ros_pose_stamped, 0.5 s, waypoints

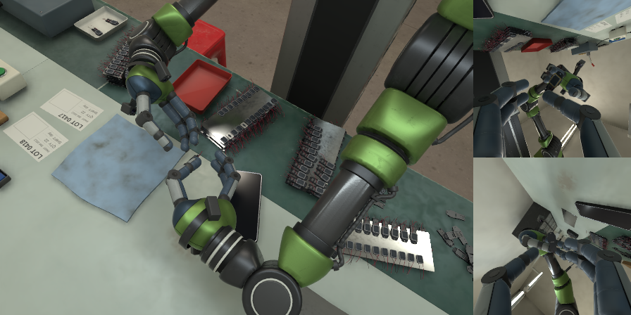R 402 -84 160, 41 87 -28, -75 15 -64, 40, tips 0 -29 146, 12 27 147, -12 28 147. L 421 -35 165, -66 -73 -16, 68 -68 29, 22, tips 0 -5 137, 12 -44 147, -12 -44 147. Camera 637 151 621, -49 -25 -84, -56 82 9
right_pose: {position: {x: 0.4022, y: -0.0838, z: 0.1602}, orientation: {x: -0.643, y: 0.476, z: 0.119, w: 0.589}}
right_gripper: {position: 0.0402}
right_thumb: {thumb_x: 0.0000, thumb_y: -0.0294, thumb_z: 0.1458}
right_index: {index_x: 0.0115, index_y: 0.0275, index_z: 0.1466}
right_middle: {middle_x: -0.0115, middle_y: 0.0282, middle_z: 0.1467}
left_pose: {position: {x: 0.4210, y: -0.0355, z: 0.1649}, orientation: {x: 0.735, y: 0.202, z: -0.547, w: 0.346}}
left_gripper: {position: 0.0216}
left_thumb: {thumb_x: 0.0000, thumb_y: -0.0052, thumb_z: 0.1372}
left_index: {index_x: 0.0115, index_y: -0.0437, index_z: 0.1467}
left_middle: {middle_x: -0.0115, middle_y: -0.0440, middle_z: 0.1468}

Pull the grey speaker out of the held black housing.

right_pose: {position: {x: 0.4035, y: -0.0797, z: 0.1591}, orientation: {x: -0.647, y: 0.471, z: 0.118, w: 0.588}}
right_gripper: {position: 0.0295}
right_thumb: {thumb_x: 0.0000, thumb_y: -0.0242, thumb_z: 0.1448}
right_index: {index_x: 0.0115, index_y: 0.0222, index_z: 0.1454}
right_middle: {middle_x: -0.0115, middle_y: 0.0229, middle_z: 0.1455}
left_pose: {position: {x: 0.4208, y: -0.0355, z: 0.1649}, orientation: {x: 0.735, y: 0.201, z: -0.547, w: 0.346}}
left_thumb: {thumb_x: 0.0000, thumb_y: -0.0054, thumb_z: 0.1370}
left_index: {index_x: 0.0115, index_y: -0.0438, index_z: 0.1466}
left_middle: {middle_x: -0.0115, middle_y: -0.0438, middle_z: 0.1467}
